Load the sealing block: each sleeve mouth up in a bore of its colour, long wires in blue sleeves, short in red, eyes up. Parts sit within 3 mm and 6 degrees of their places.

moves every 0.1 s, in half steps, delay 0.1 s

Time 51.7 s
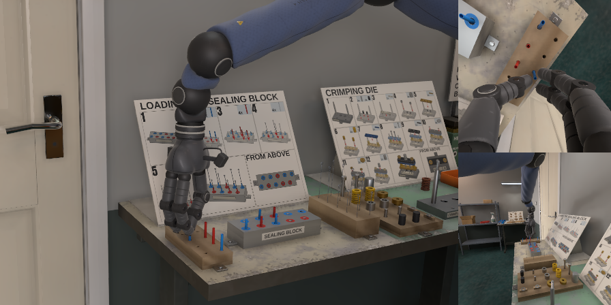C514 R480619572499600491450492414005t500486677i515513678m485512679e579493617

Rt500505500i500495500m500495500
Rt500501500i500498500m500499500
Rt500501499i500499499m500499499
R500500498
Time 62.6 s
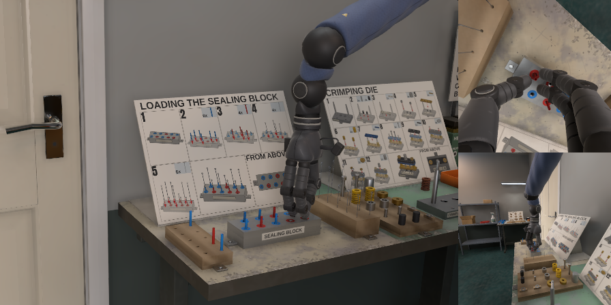C514 R543619602500600491449492414012t500482676i515517678m485516677e626485662

hold
R500486498e502492496
R500462498t500498501e509478493
R482450480t500502500
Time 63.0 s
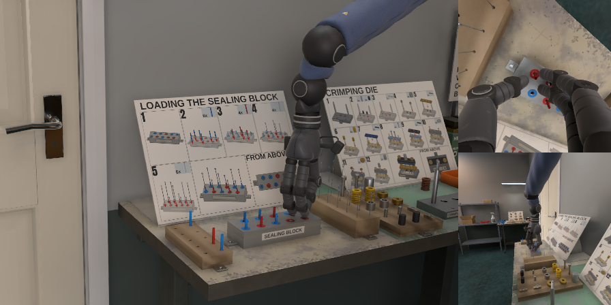C514 R543616602500600491449492415016t500478677i515517678m485516678e627482661

R455458455t500503500
R433476435t500503500e432494449
R424486428e423498442
R422492426502500502500e423504440
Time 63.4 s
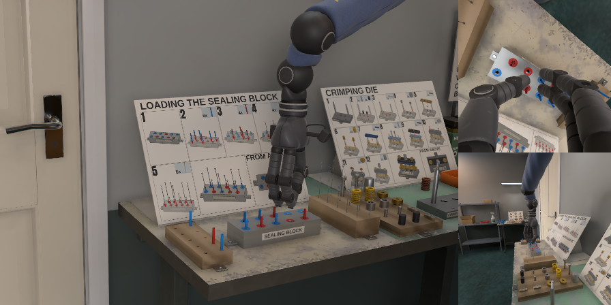C514 R529610590500600491449492414013t500481677i515517678m485516678e615479651

R422494426e427510440
R423496424e429514437
R424500426e429516435
R424504428e430518433
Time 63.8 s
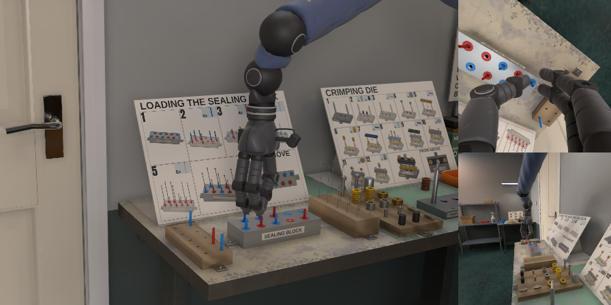C514 R514610577500600491449493414013t500481677i515517678m485516678e603480640

R426508430500500504500e437522435
R439516440e446528446
R455524457e457530460
R473530473
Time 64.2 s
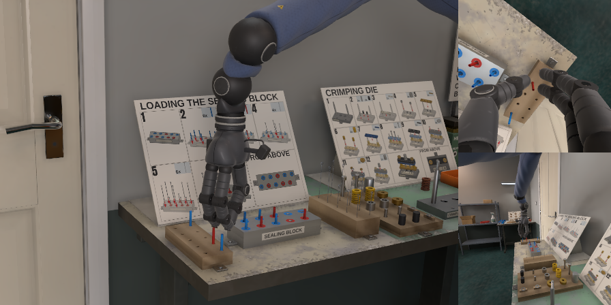C514 R500613563499600492449492414013t500481677i515517678m485516678e589484625

R491532487
R498522498
R502508500
hold
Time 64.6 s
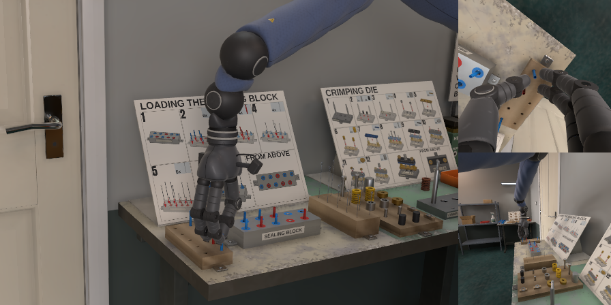C514 R497619561499600492449492414013t500481677i515517678m485516678e584489622

hold
hold
R500500498t500506500i500496500m500495500
R502502498
Rt500506500i500496500m500495500
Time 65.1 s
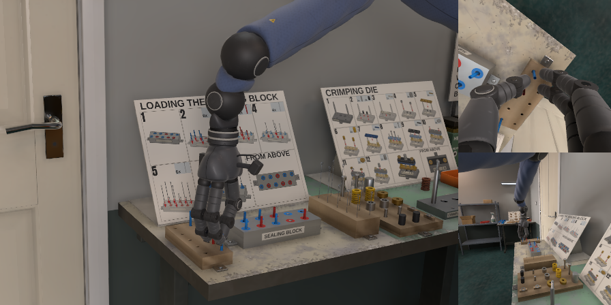C514 R497619561498600492449492414008t500484677i515515678m485514678e584489623

Rt500506500i500496500m500495500
Ri500496500m500495500
Ri500496500m500496500
Rt500502499i500500499m500499499
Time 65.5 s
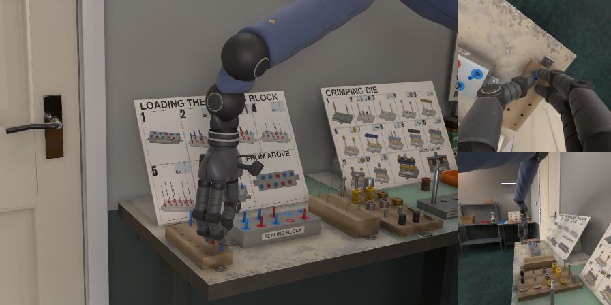C514 R497619561498600491449492414000t500491677i515511678m485508678e584489623

R500494498i500499499m500500499
R500472498t500503498i500498499m500499499
R502448500t500503499m500499500
R513428509e523458504
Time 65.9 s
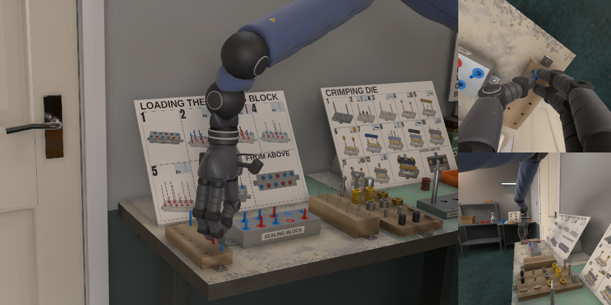C514 R497615561498600491449492414000t500492676i515512678m485507677e586487623

R525420523t500502500e536450514
R543436546e551460539
R562462568e561476562
R571478581e566484569
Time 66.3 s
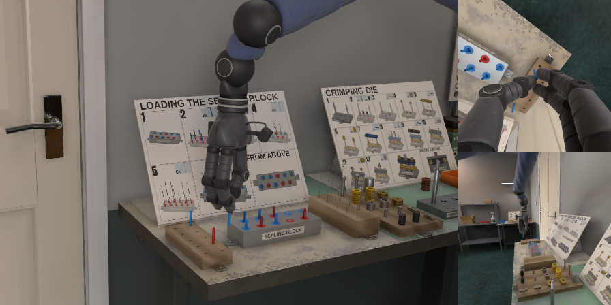C514 R504601569498600492449492414000t500492677i515512678m485507678e598477632

R571488583e568490569
R571492579e569494565
R573496579e569496563
R573500579e571500563
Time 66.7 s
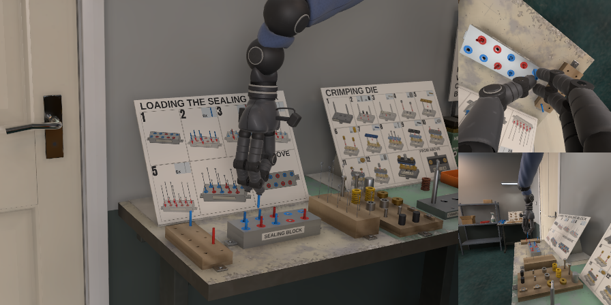C514 R520599587498600491449491414000t500492677i515512678m485507678e614474647

R571504581e571504559
R569512577e568510555
R564516569e564512549
R552524557e547518539
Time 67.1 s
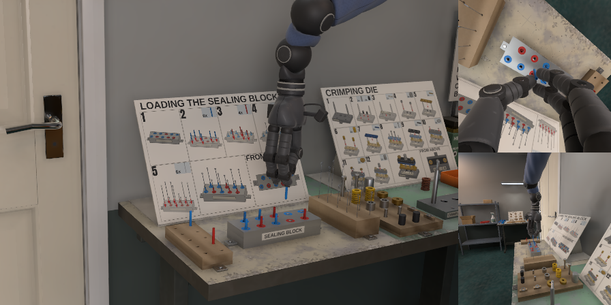C514 R535602605498600491449491414000t500492677i515512678m485507678e630475660

R537530540e529522529
R520532520e508522517
R507528505
R502516498
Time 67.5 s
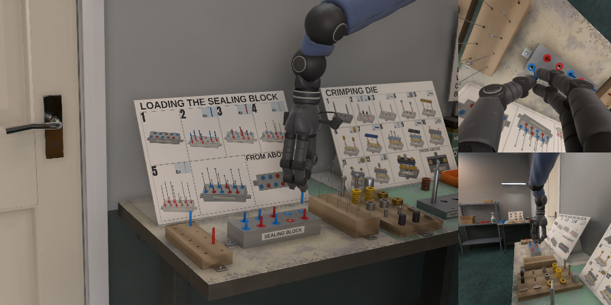C514 R542608612498600491449491414000t500492677i515512678m485507678e634478664

hold
hold
hold
R500506500
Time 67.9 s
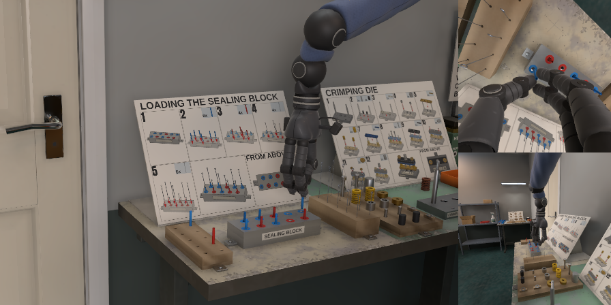C514 R542610613498600491449492414000t500492677i515512678m485507678e634479664

R500516502502498500500
R500526500
R500532498502500500500e487534509
R502530498e490544517
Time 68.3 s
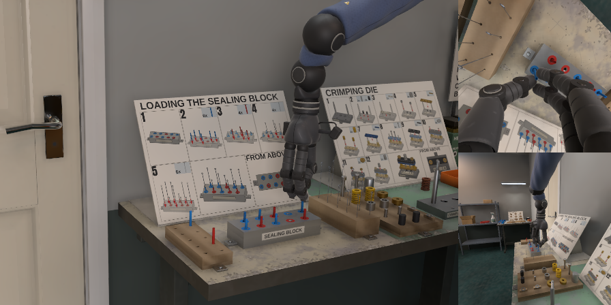C514 R542614613499600492450492414000t500492677i515512678m485507678e632481664

R502524498e494542517
R500512498e495528511
R502504496
hold
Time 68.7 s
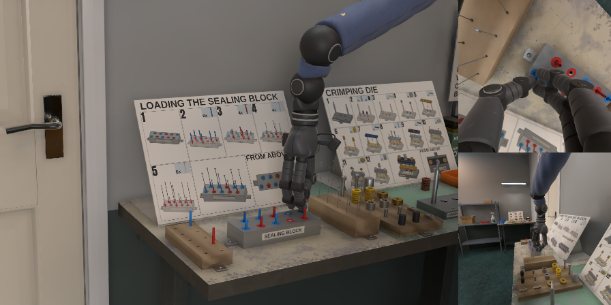C514 R542619613499600493449493414000t500492677i515512678m485507678e631489667

hold
hold
Rt500501500i500499500
Rt500499500i500501500m500501500
Rt500497500i500502500m500503500
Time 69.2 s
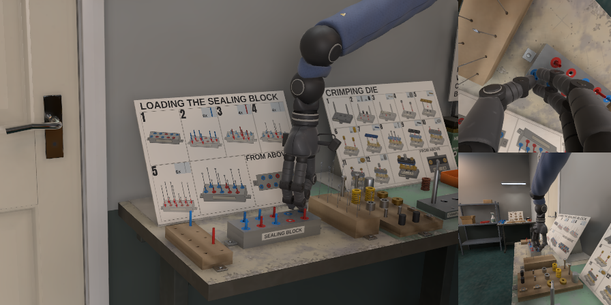C514 R542619613499600493449493414000t500492677i515512678m485507678e631489667

Rt500496500i500504500m500504500
Rt500495500i500505500m500505500
Rt500489500i500506500m500507500
Rt500489500i500502500
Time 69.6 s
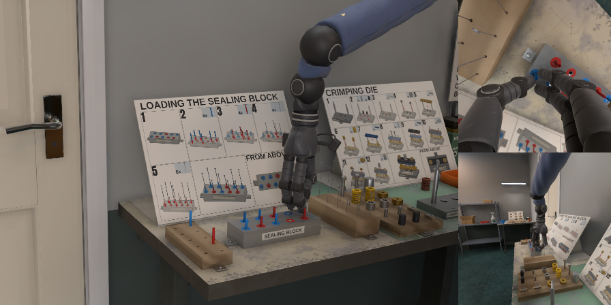C514 R542619613499600493449493414004t500488676i515517678m485512678e631489667

Rt500491500i500499500
Rt500494501
R500494498t500501500i500499500
R500474498t500503500
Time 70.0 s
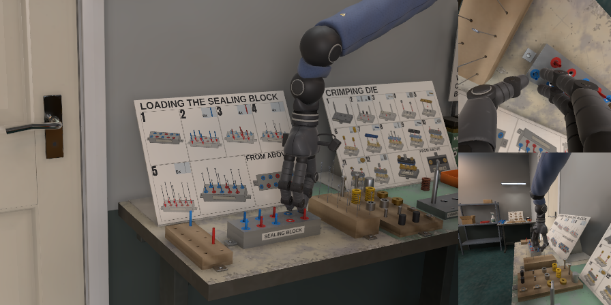C514 R542620613499600493449493414016t500478676i515517678m485516678e631489667

R495454494t500504500
R466450484500496500500
R433462475500492500500e447482459
R412476467500490498500e428488448
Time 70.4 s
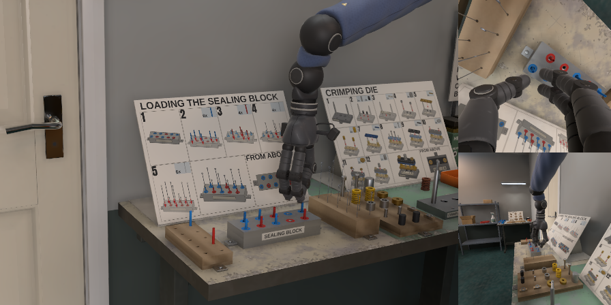C514 R537611611499600492451492413013t500482677i515517678m485516678e627484662

R406484464500488500500e421498444
R406490466500488502500e421504442
R406490466500488502500
R406492464500488502500
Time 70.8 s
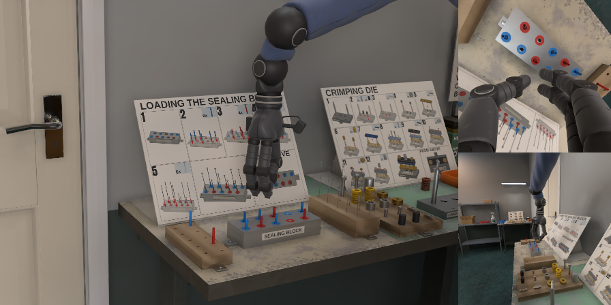C514 R516609604500600492459493409013t500482677i515517678m485516678e610483649

R404496464500488502500
R404500464500488502500
R404502464500490502500e425518422
R410506468500490502500
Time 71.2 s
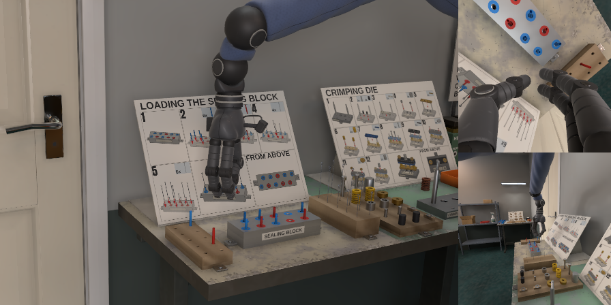C514 R498608598501600491466492406013t500482677i515517678m485516678e597486638

R420512470502490502500
R445526480502494502500
R473540489
R492540497500498504500
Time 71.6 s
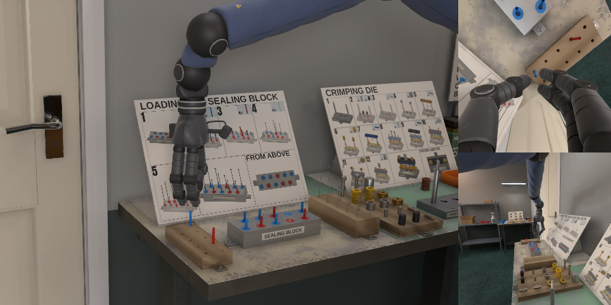C514 R480613592502600492473492404013t500482677i515517678m485516678e582493622

R498528498
R502514496500500502500
hold
hold
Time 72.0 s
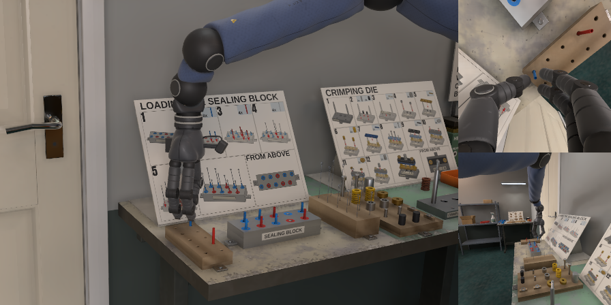C514 R479619592501600491474492404013t500482677i515517678m485516678e582495623

hold
R502500500t500504500i500496500m500497500
R500502500t500505500i500495500m500496500
Rt500505500i500495500m500496500
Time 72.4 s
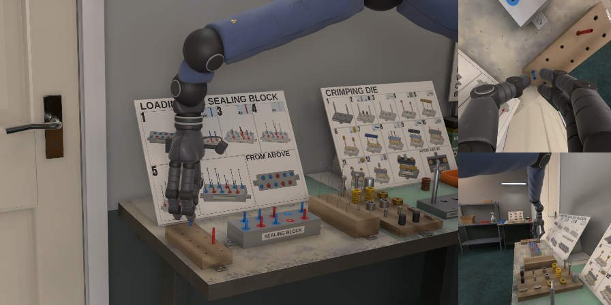C514 R479619592500600492474492404011t500483677i515516678m485516678e582496623

Rt500505500i500495500m500496500
Rt500505500i500495500m500496500
Rt500504500i500495500m500496500
Rt500500499i500499500m500496500
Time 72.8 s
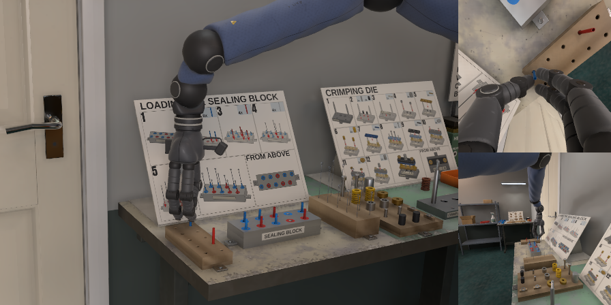C514 R479619592500600492474492404000t500490677i515510679m485510678e582496623

R502494496t500502499i500498499m500500499
R502472496m500501500
R504446498i500497499m500501500e505472489
R514426502500496500500t500503499e515456494
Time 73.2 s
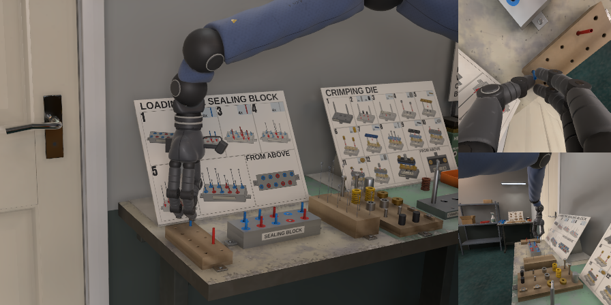C514 R479617592500600492474492404000t500490677i515510679m485509677e582495623

R533420506500490500500e525450505
R562438513500478498500e543450527
R589462522500470498500e557454544
R602482527500466498500e564460553
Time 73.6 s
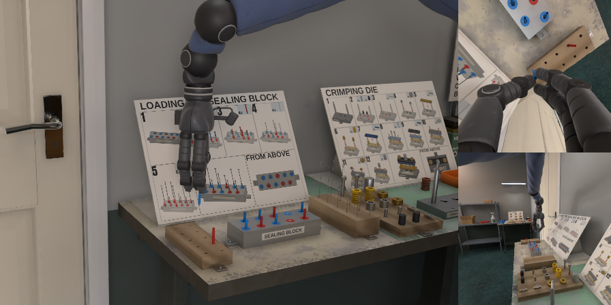C514 R486602594501600492482492402000t500491676i515510679m485509678e590482626

R605490525500464498500
R605498523500462498500
R605504525500464498500
R601512525500466498500e560498556
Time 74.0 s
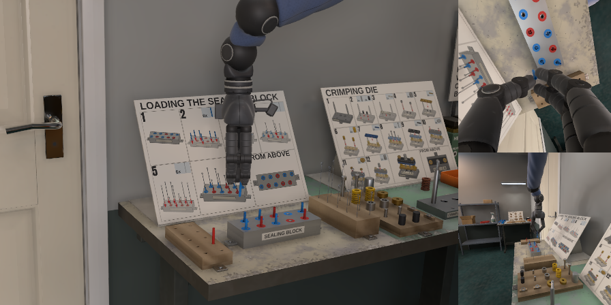C514 R511600600503600493512492401000t500491676i515510679m485509678e609472641

R593516522500468498500e553516559
R576524518500472498500
R558530514500478498500
R537530506500488498500
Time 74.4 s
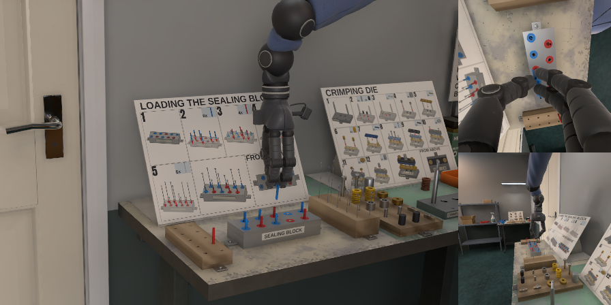C514 R530605605504600493534492406000t500491676i515510679m485509678e620474652

R516526500500496498500
R506516497500498498500
R502504498
hold
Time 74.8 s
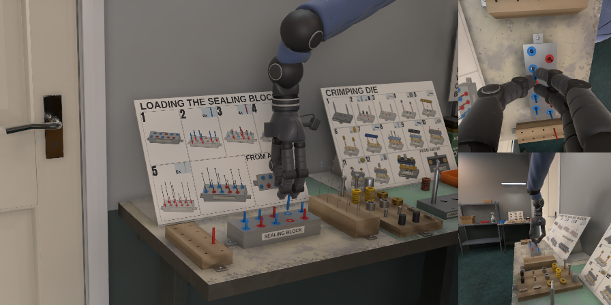C514 R533610606506600493538492408000t500491676i515510679m485509678e620477653

hold
hold
hold
R500506498502500498500
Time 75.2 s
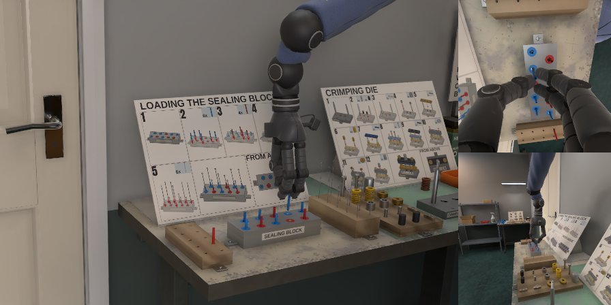C514 R533610606506600493537492408000t500491676i515510679m485509678e620476653

R500516496501500494500
R500526496e476534503
R500532496502500496500e480552516
R500532498
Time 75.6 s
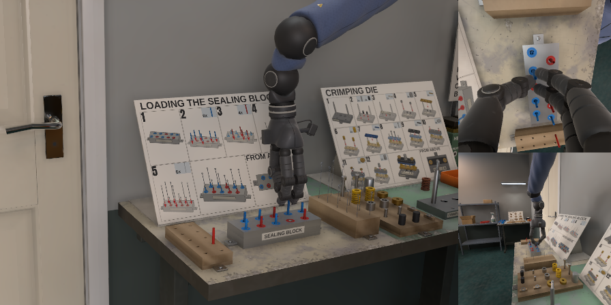C514 R533615606509599494537491408000t500491676i515510679m485509678e617479653

R500526498
R502512496
hold
hold
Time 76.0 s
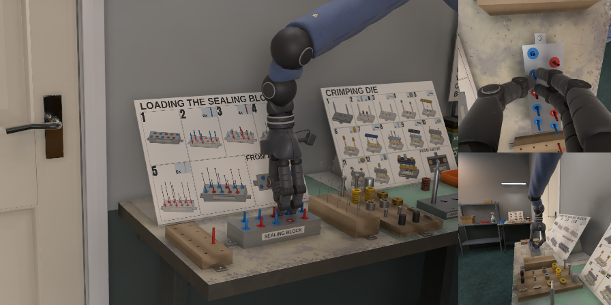C514 R533619606510599494537491408000t500491676i515510679m485509678e614485654

hold
Rt500501500
Ri500499500
Rt500499500i500501500m500501500
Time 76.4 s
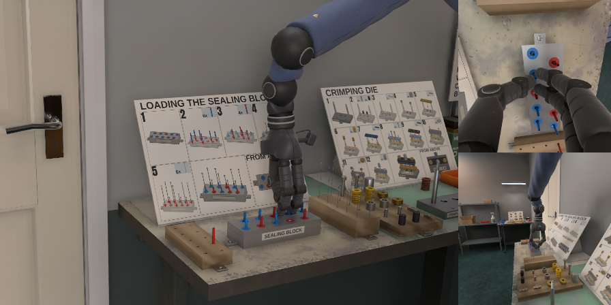C514 R533619606510599494537491408000t500491676i515510679m485509678e614485654

Rt500497500i500502500m500503500
Rt500496500i500503500m500504500
Rt500495500i500504500m500505500
Rt500491500i500506499m500505500
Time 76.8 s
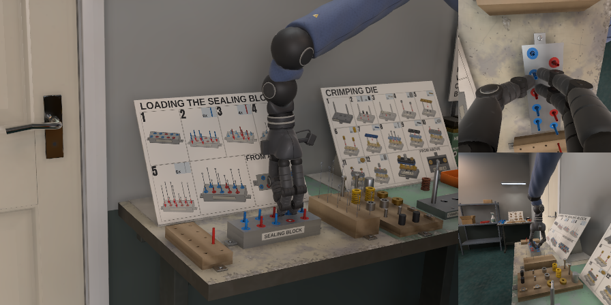C514 R533619606510599494537491408003t500488676i515513679m485513678e614485654

Rt500491501i500504499
Rt500492501
Rt500498501
R500494498t500502500
